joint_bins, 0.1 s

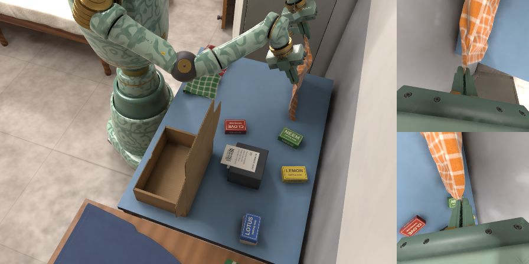R joints 71 8 -51 67 63 -104 -16, 671 -91 216, 49 -1 -87, 87 0 49, 3. L joints 69 15 -49 72 67 -103 -21, 671 140 218, 49 -1 -87, -87 1 -49, 2. Torso joints 347. Base. Camera 638 -946 1063, -19 53 -83, 94 34 0

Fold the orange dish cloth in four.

124 130 129 134 132 123 132 7 123 131 128 136 130 125 132 7 128 128 128 128
